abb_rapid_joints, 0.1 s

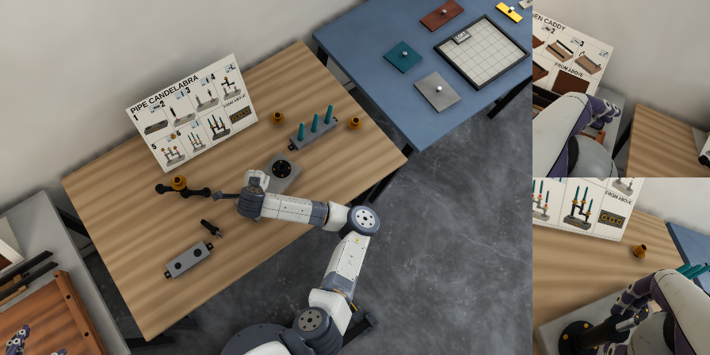R joints 48 59 -46 117 37 -101 81, 530 -348 171, 0 1 -100, 75 -66 -1, 26, tips 14 25 124, 24 67 125, 6 66 124, -10 42 57, -22 41 51. L joints 0 49 38 130 76 -76 67, 458 341 350, 39 -76 -52, -89 -45 0, 96, tips 15 12 123, 21 -106 124, 4 -106 125, -13 -107 122, -28 -104 102. Torso joints 727. Base. Camera 138 -144 1435, 30 -20 -93, -59 -81 -2
T_ROB_R: MoveAbsJ [48.3,59.2,-46.5,116.8,37.2,-100.5,80.9], vmax, fine, tool0;
T_ROB_R: g_MoveTo 26.5;
T_ROB_R: Set_thumb [13.9,25.3,124.5];
T_ROB_R: Set_index [23.7,67.3,125.3];
T_ROB_R: Set_middle [6.1,66.2,124.5];
T_ROB_R: Set_ring [-10.0,41.7,56.5];
T_ROB_R: Set_little [-21.8,41.3,51.3];
T_ROB_L: MoveAbsJ [-0.4,49.0,38.4,130.4,76.1,-76.0,66.6], vmax, fine, tool0;
T_ROB_L: g_MoveTo 96.0;
T_ROB_L: Set_thumb [15.0,12.0,123.1];
T_ROB_L: Set_index [21.1,-105.7,124.2];
T_ROB_L: Set_middle [4.0,-106.2,125.3];
T_ROB_L: Set_ring [-12.6,-106.9,121.5];
T_ROB_L: Set_little [-28.1,-104.4,102.2];
Set_torso [727.3];
Set_base [0.0,0.0,0.0];

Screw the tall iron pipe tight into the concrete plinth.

T_ROB_R: MoveAbsJ [48.0,59.9,-46.4,117.0,37.5,-98.5,78.9], vmax, fine, tool0;
T_ROB_R: g_MoveTo 28.6;
T_ROB_R: Set_thumb [13.7,23.2,124.5];
T_ROB_R: Set_index [23.8,69.3,125.3];
T_ROB_R: Set_middle [6.1,68.2,124.5];
T_ROB_R: Set_ring [-10.2,41.5,57.0];
T_ROB_R: Set_little [-21.7,40.3,52.3];
T_ROB_L: MoveAbsJ [-0.4,49.0,38.5,130.5,76.2,-76.1,66.6], vmax, fine, tool0;
Set_base [0.1,0.0,0.0];
